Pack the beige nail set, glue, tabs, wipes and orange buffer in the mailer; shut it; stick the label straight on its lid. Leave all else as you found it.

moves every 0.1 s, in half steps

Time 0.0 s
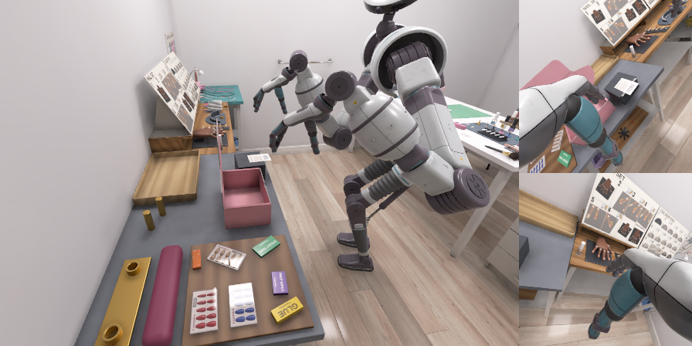C532 R513599551499600501403499523119t521486652i530630654m506630655e602637554 L530598445500600500597500477119t521514652i530370654m506370654e638607392

hold
B500501501
B499504502
B499509505
B498514507
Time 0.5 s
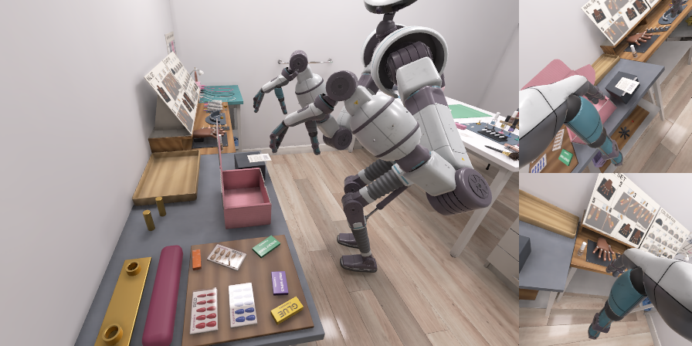C532 R513599549499600500403499523119t521486652i530630654m506630655e602637552 L530598443500600499597500478119t521514652i530370654m506370654e639607390

B498518510
B497522512
B497525515
B496528516
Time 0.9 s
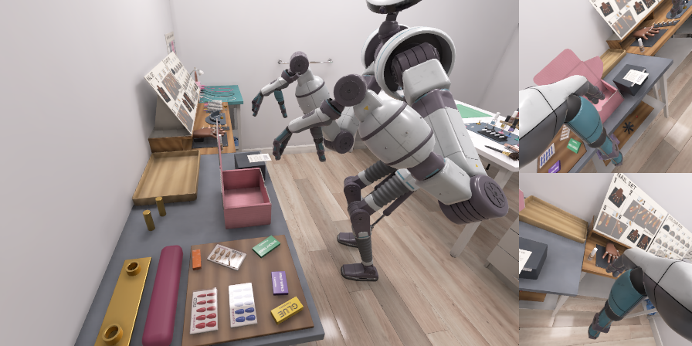C532 R512599537499600500402499520119t521486652i530630654m506630655e601637541 L532598432500600500598500480119t521514652i530370654m506370654e643607381

B496531518
B495534519
B495537521
B495538521
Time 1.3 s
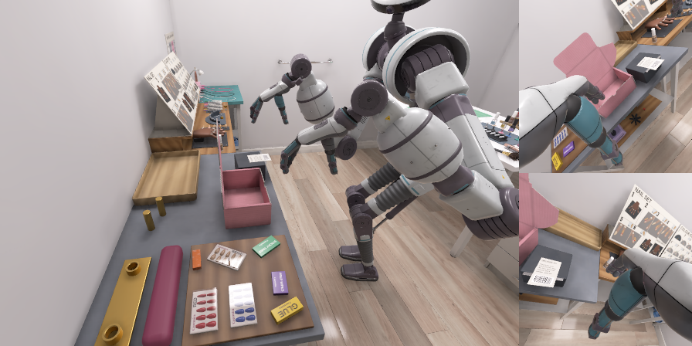C532 R511599512499600500401499514119t521486652i530630654m506630655e599637524 L538598409500600500599500486119t521514652i530370654m506370654e650607366

B495539522
B495539522
B494539523
B494539522
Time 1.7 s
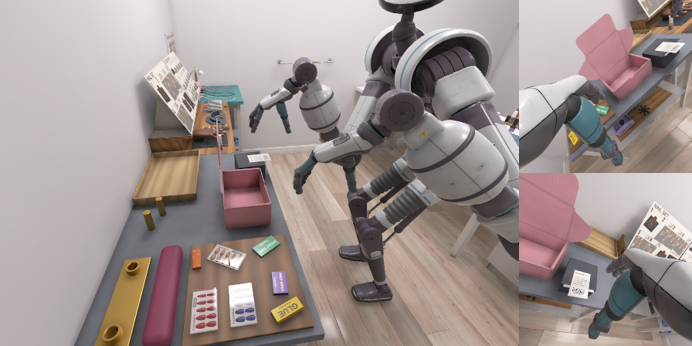C532 R511599489499600501400499508119t521486652i530630654m506630655e599637503 L543599387500600500600500492119t521514652i530370654m506370654e660607349

B495538521
B495536520
B495534520
B496532518
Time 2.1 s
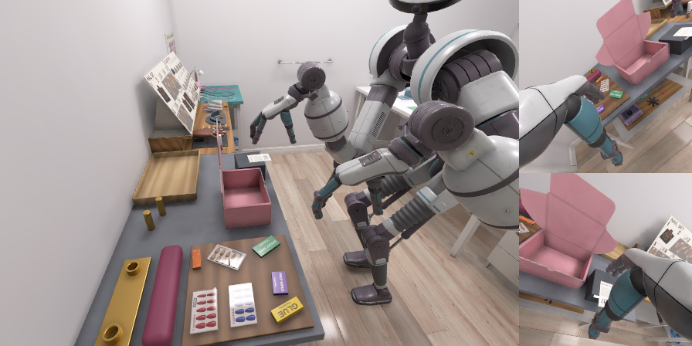C532 R513599461499600501400499501119t521486652i530630654m506630655e600637484 L553599362500600500600500499119t521514652i530370654m506370654e670607334

B497529516
B497526514
B497522513
B497518511
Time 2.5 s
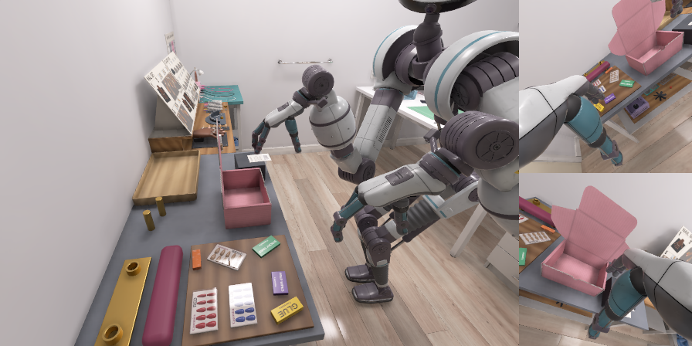C532 R515599443499600501400499497119t521486652i530630654m506630655e601637470 L559599346500600500600500503119t521514652i530370654m506370654e677607324

B498513508
B499509505
B500505502
hold
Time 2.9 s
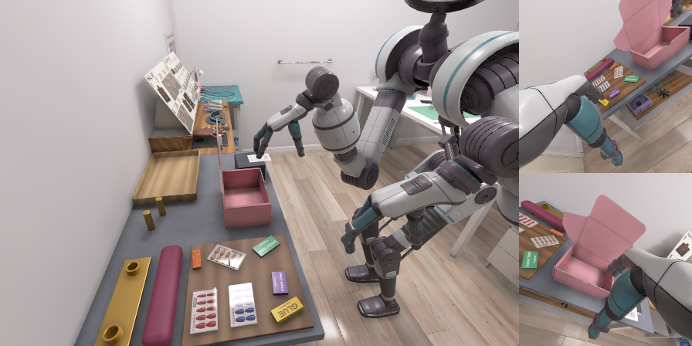C532 R516598437499600501400499495119t521486652i530630654m506630655e601637465 L562599340500600500600500505119t521514652i530370654m506370654e681607320

hold
hold
hold
hold
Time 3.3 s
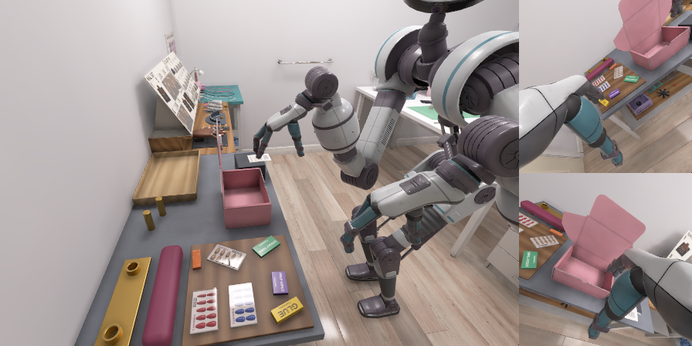C532 R516598437499600500400499496119t521486652i530630654m506630655e601637465 L562598340500600500600500505119t521514652i530370654m506370654e680607320

hold
hold
R499500502 L498500501
R498500515498498501500 L487504505t500497501i500503501m500504500
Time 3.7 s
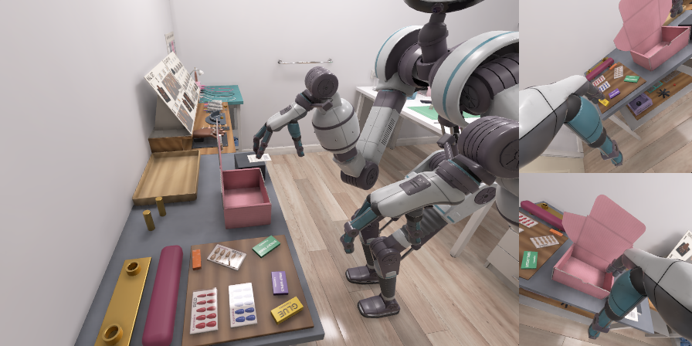C532 R516599437499600500400499495119t521486652i530630654m506630655e601637465 L561599340500600500600500505119t521513652i530370654m506370654e680607319

R496502534 L471510510500502500500t500496501i500505501m500505500
R493502560494496502500e491514537 L447516518500504500500t500496501m500505500
R489502584493494504500e486518551 L426522526500506500500t500496501i500504500m500504500
R485500601491492504500e485518554 L413528529501510502500t500492502i500503501
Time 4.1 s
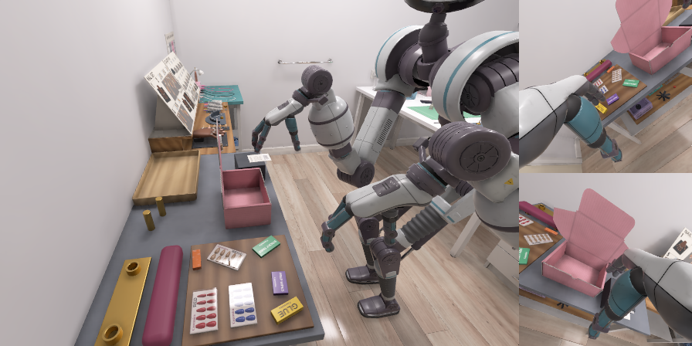C532 R514599451497600496400497492119t521486652i530630654m506630655e600640471 L549603344501600500600499501111t522508653i530377655m506376654e673602314

R485500607491492504500 L407530531501514502500t500498500i500501500m500501500
R486498603493492504500 L405530531501518502500t500496500i500503500m500502500
R487500592492492502500 L402532530501522504500t500491501i500507501m500504500
R489502569494494502500 L400532530501524504500t499500500i500499500m500501500
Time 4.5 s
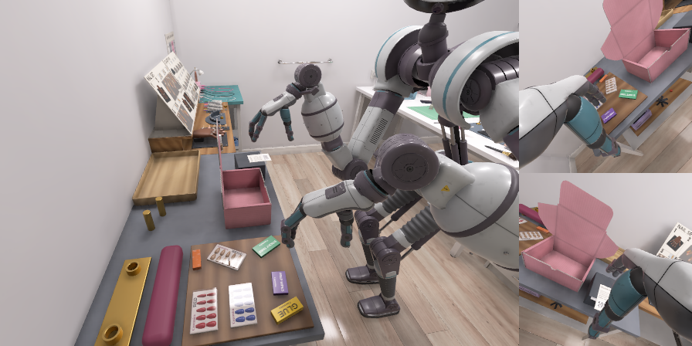C532 R511599471495599490401494486119t521486652i530630654m506630655e597642480 L530609350501600499599499488099t522500655i530382656m506379654e657593306

R492500548496498501500 L402532530501524504500t500505499m500499500e419454476
R496500524 L410526528503520503500e422470487
R500500506500500500500 L417524524503518505500e428512509
L419522523503518505500e423552530
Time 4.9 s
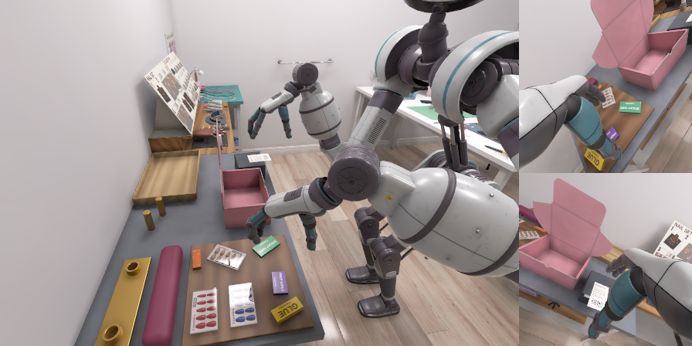C532 R510599475495599489401493485119t521486652i530630654m506630655e596642483 L511615355500600500596500473109t521507653i530378655m506378654e640587303

L412524527501518504500e414562541
R498500501 L405524531501518504500e406554545
L401526532501518504500e405546548
Re502498493 L403526532501520504500e408540551
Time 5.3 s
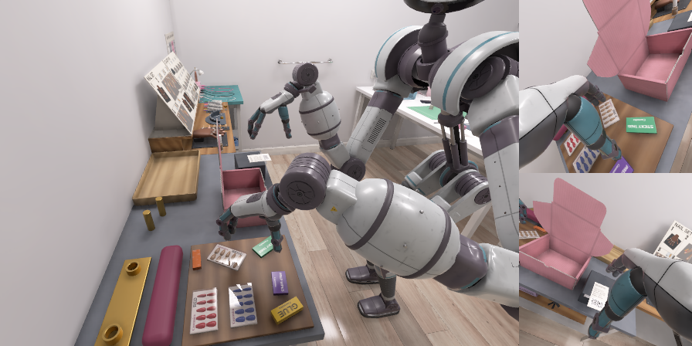C532 R510599475495599489401493485119t521486652i530630654m506630655e596643483 L495620360499600501593501463109t522507653i530378655m506378654e620598312

L409526530501518504500
L422528527501516502500
L445534520499512502500
L467530515
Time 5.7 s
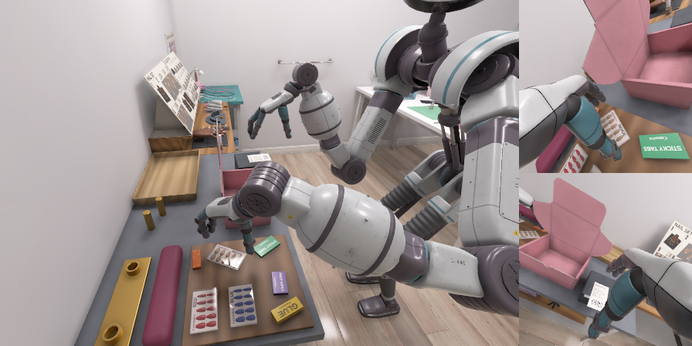C532 R510599475495599489401493485119t521486652i530630654m506630655e596642482 L478626365499600501588501452109t522507653i530378655m506378654e605603321

L486526508501502502500
L496518501
hold
hold
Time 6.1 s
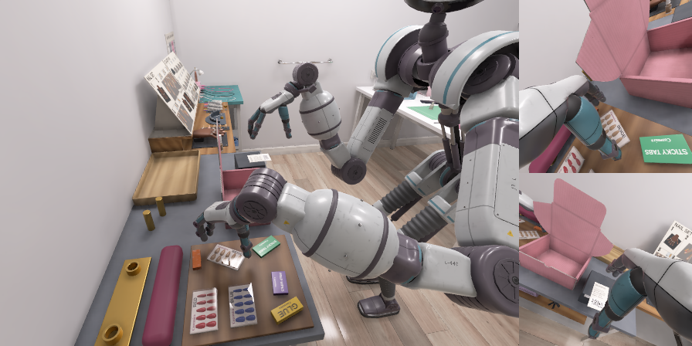C532 R510599475495599489401493485119t521486652i530630654m506630655e596642482 L477630366498600501587502451109t522507653i530378655m506378654e604605323

L500500500
hold
L500502500
L502504499
L502508499501500502500
L504510499
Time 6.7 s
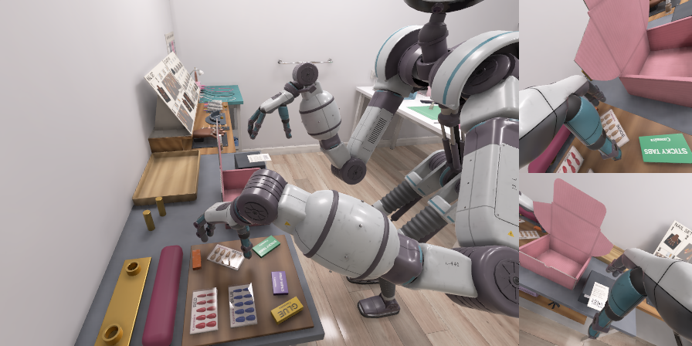C532 R510599475495599489401493485119t521486652i530630654m506630655e596642482 L477631366498600501587503451109t522507653i530378655m506378654e605605323

L503510497
L503510497498498501500
L502510499
L502512501
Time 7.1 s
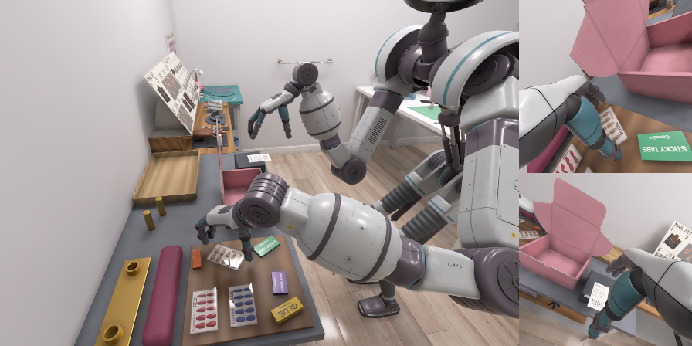C532 R510599475495599489401493485119t521486652i530630654m506630655e596642482 L477633365497600501588503452109t522507653i530378655m506378654e606606322

L500510500
L500510500
L500510500
L500512500
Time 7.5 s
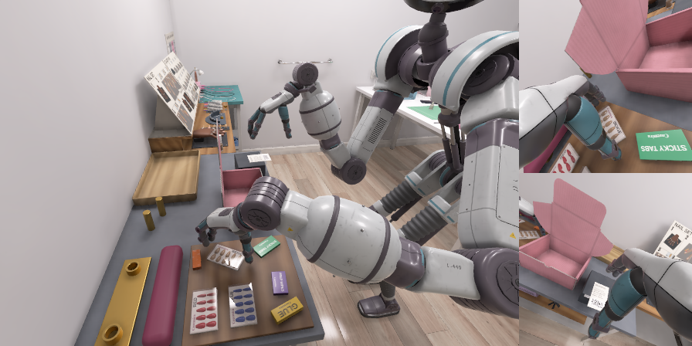C532 R510599475495599489401493485119t521486652i530630654m506630655e596642482 L478635365497600501588503452109t522507653i530378655m506378654e607607323

L500510500
L500510500
L500512500
L500512500
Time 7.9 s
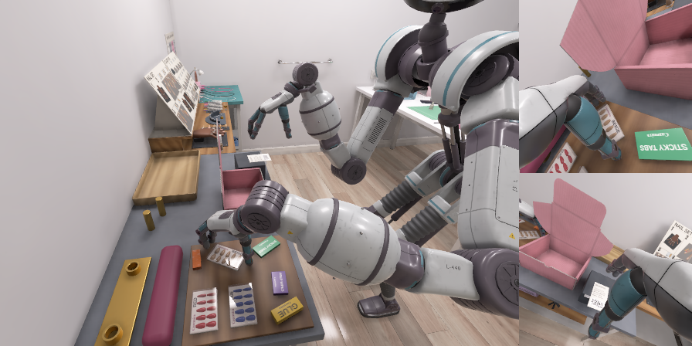C532 R510599475495599489401493485119t521486652i530630654m506630655e596642482 L477638365497600501588503452109t522507653i530378655m506378654e607607323

L500510500
L500510500
L500500500
hold
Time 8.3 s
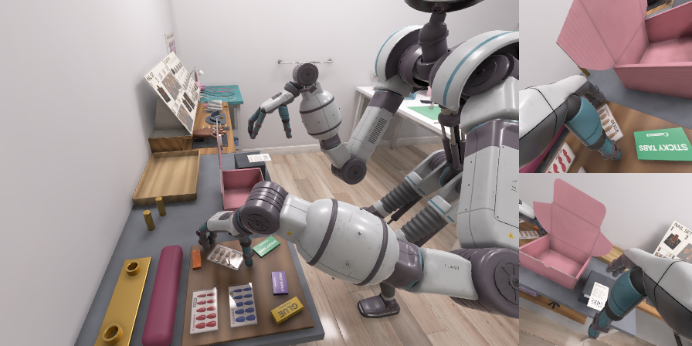C532 R510599475495599489401493485119t521486652i530630654m506630655e596642482 L478638365498600500588502452109t521507653i530378655m506378654e607608323

Lt500499500
hold
hold
hold
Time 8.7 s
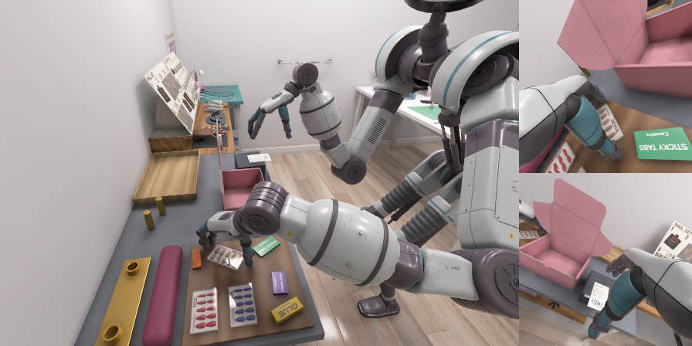C532 R510599475495599489401493485119t521486652i530630654m506630655e596642482 L478638365497600501588503452109t521507653i530378655m506378654e607608323

Lt500495500i500501499m500504500
Lt500494500i500503499m500505500
Lt500494500i500504499m500505500
Lt500493500i500505500m500505500
Lt500493500i500506500m500505500
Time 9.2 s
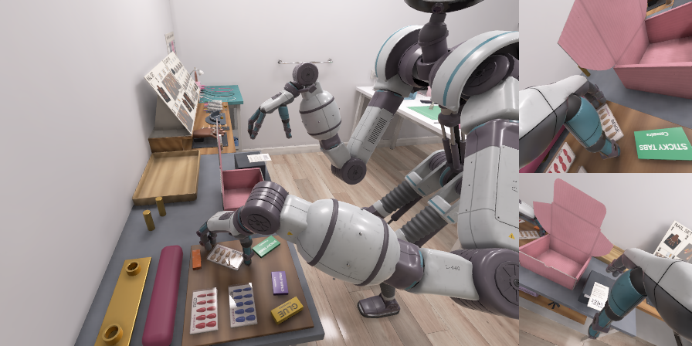C532 R510599475495599489401493485119t521486652i530630654m506630655e596642482 L478638365497600500588503452098t521502653i530383654m506384654e607607323

Lt500492500i500507500m500505500
Lt500497500i500501500m500505500
Lm500505500
Lt500495501i500504501m500501500
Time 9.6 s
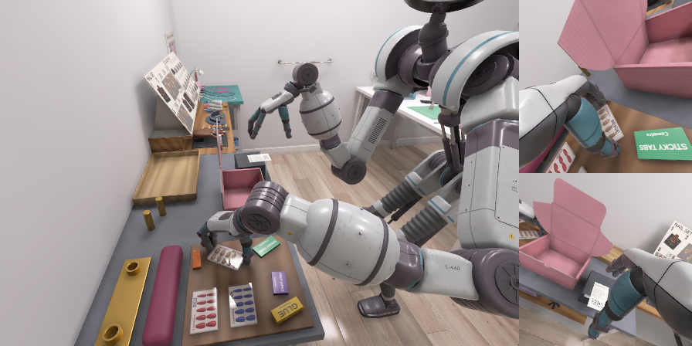C532 R510599475495599489401493485119t521486652i530630654m506630655e596642482 L478638365498600500588502452093t521500653i530385654m506388654e607607323

Lt500491501i500507501
Lt500487501i500509501m500502500
Lt500486501m500503500
L500498500
L500492500
L508478498t501487501
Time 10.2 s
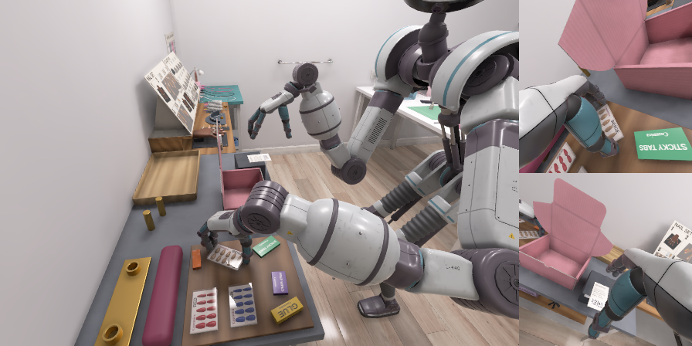C532 R510599475495599489401493485119t521486652i530630654m506630655e596642482 L478638365497600501588503452091t521498653i530386655m506388655e607607323

L520464497501502502500
L540454496500506500500
L564454493502510499500
L576452497502514499500
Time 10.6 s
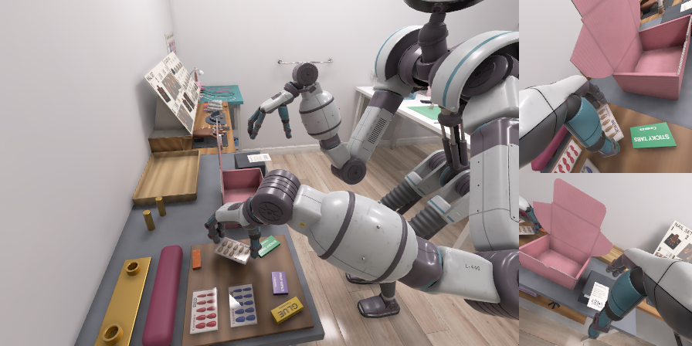C532 R510599475495599489401493485119t521486652i530630654m506630655e596642482 L485629365497600501586503449091t521498653i530386655m506388655e612603318

L574454506500518500500
L557454527499522498500
L534456551501524498500
L512464571501524498500
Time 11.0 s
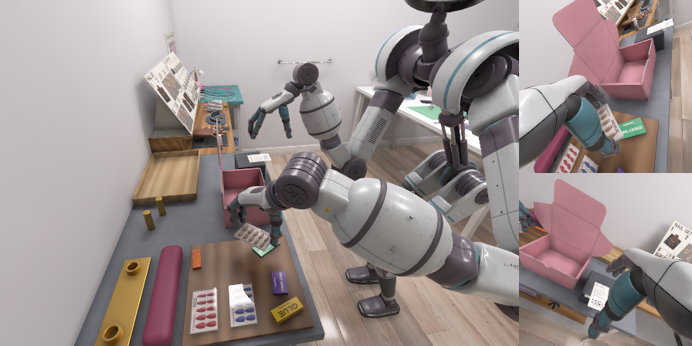C532 R510598475495599489401493485119t521486652i530630654m506630655e596642482 L497619370496600501578504437091t521498653i530386655m506388655e618598313

L495474582501522498500
L484484591501520498500
L479492594502520499500
L477498595502520499500
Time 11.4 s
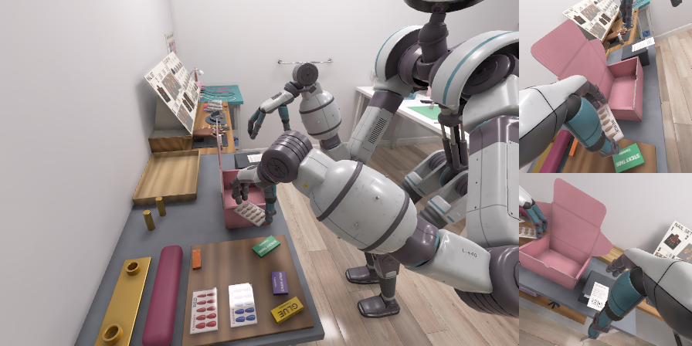C532 R510599475495599489401493485119t521486652i530630654m506630655e596642482 L495616386498600502569503427091t521498653i530386655m506388655e605602320

L477498593500520500500
L477498593500520500500
L477498593500520500500
L478498590502520499500
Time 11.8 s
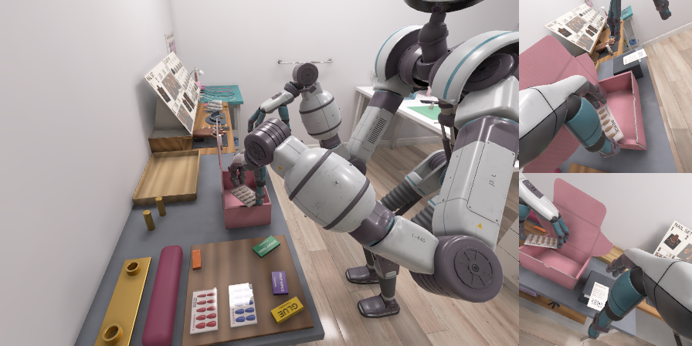C532 R510599475495599489401493485119t521486652i530630654m506630655e596642482 L490616408499600502556503417091t521498653i530386655m506388655e591605331

L481496586500518500500
L485498570501514502500
L488498549501510502500
L493500527
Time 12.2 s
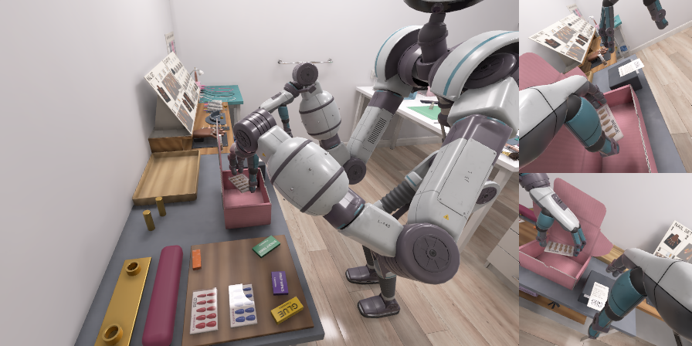C532 R510599475495599489401493485119t521486652i530630654m506630655e596642482 L486616422499600503547503412091t521498653i530386655m506388655e581607340

L499500511502502499500
L501500502
hold
hold
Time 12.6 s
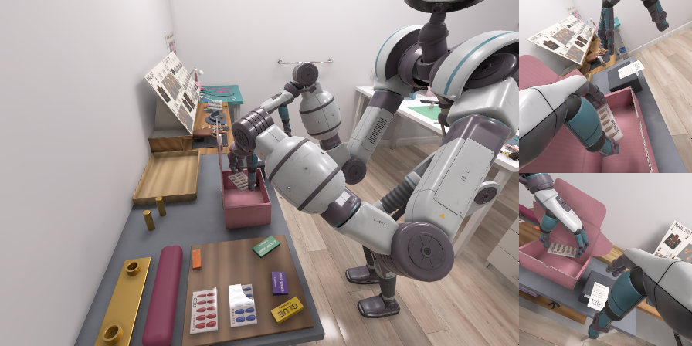C532 R510599475495599489401493485119t521486652i530630654m506630655e596642482 L486615424499600503546503411091t521498653i530386655m506388655e580607341

L500512500
L500530500
L500552500498500501500t502488501
L500566500
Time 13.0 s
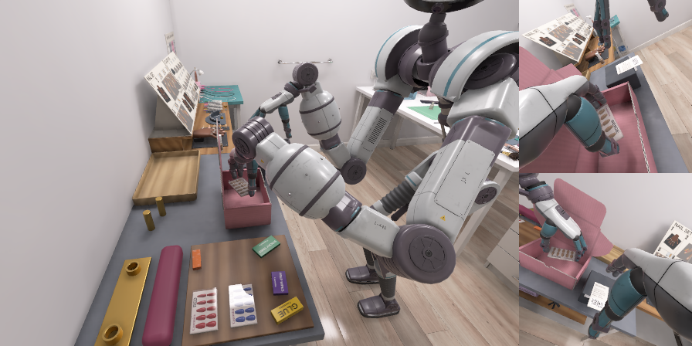C532 R510599475495599489401493485119t521486652i530630654m506630655e596642482 L486623424499600503546503411091t521498653i530386655m506388655e582609341

L500572500
L500570500
L501556502
L501542502
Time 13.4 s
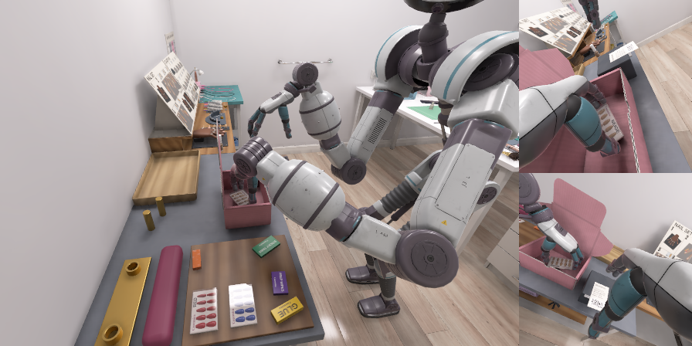C532 R510599475495599489401493485119t521486652i530630654m506630655e596642482 L486636424499600502545503411091t522498653i530386655m506388655e586614342

L500526500
L500516500
hold
hold
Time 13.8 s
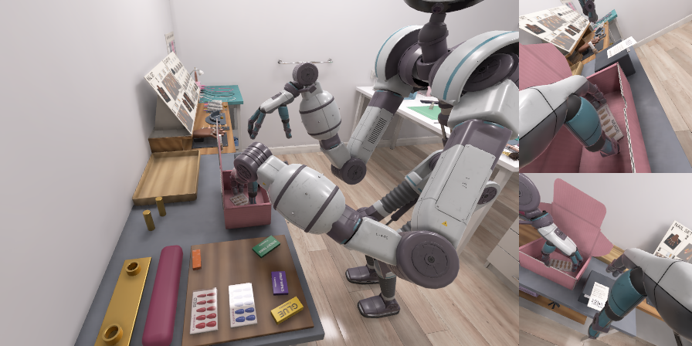C532 R510599475495599489401493485119t521486652i530630654m506630655e596642482 L486639424499600502546503411091t522498653i530386655m506388655e587615343

hold
L500500500t500494500i500504500m500502500
L500502500t500501500i500501500m500501500
L499500498i500499500m500499500
L501496498
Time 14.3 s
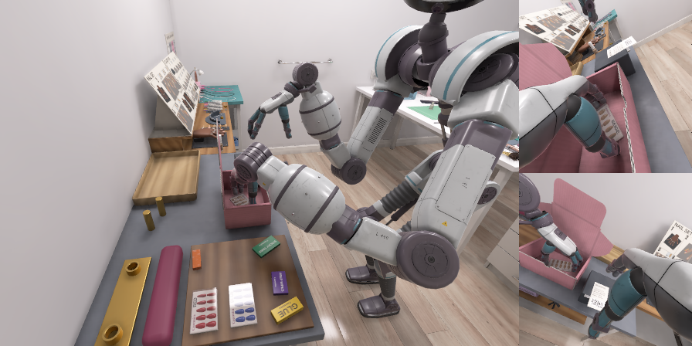C532 R510599475495599489401493485119t521486652i530630654m506630655e596642482 L486639424499600502546503411094t522501653i530385655m506388655e587615343

L502486499t500500501i500499500m500498500
L500474500t500501500i500499500m500498500
L500446500t500504500i500495500m500494500
L499424498t500507500i500492500m500491500
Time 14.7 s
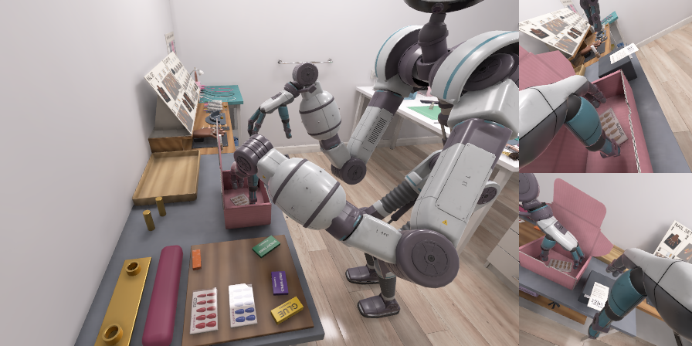C532 R510599475495599489401493485119t521486652i530630654m506630655e596642482 L486631424499600502546503411101t522503653i530381655m506383655e586613342

L499424498m500491500
L500442500m500495500
L500468500
hold
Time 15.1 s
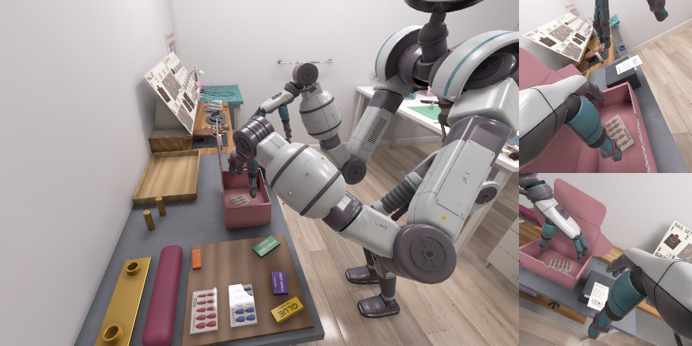C532 R510599475495599489401493485119t521486652i530630654m506630655e596642482 L486621424499600502546503411111t522508653i530376655m506376655e582609341

L500500500
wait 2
Lt500501500i499499500m500507499
Lt500502499i496497499m500534491
Lt500504499i493495499m501560466
